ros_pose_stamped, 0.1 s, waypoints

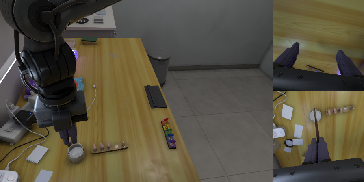R 602 -88 162, -1 0 -100, -99 -12 1, 7. L 434 167 116, 12 0 -99, 0 100 0, 94. Base. Camera 512 207 540, -16 -76 -63, -99 16 7
right_pose: {position: {x: 0.6020, y: -0.0881, z: 0.1620}, orientation: {x: 0.750, y: -0.662, z: -0.002, w: 0.002}}
right_gripper: {position: 0.0065}
left_pose: {position: {x: 0.4343, y: 0.1673, z: 0.1157}, orientation: {x: 0.000, y: 0.998, z: 0.002, w: 0.060}}
left_gripper: {position: 0.0940}
base: {forward: 0.0000, left: 0.0000, turn_left: 0.000}

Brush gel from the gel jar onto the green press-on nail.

right_pose: {position: {x: 0.6093, y: -0.0810, z: 0.1622}, orientation: {x: 0.711, y: -0.703, z: 0.002, w: 0.002}}
right_gripper: {position: 0.0000}
left_pose: {position: {x: 0.4342, y: 0.1673, z: 0.1158}, orientation: {x: 0.000, y: 0.998, z: 0.001, w: 0.060}}
base: {forward: -0.0001, left: 0.0003, turn_left: 0.000}
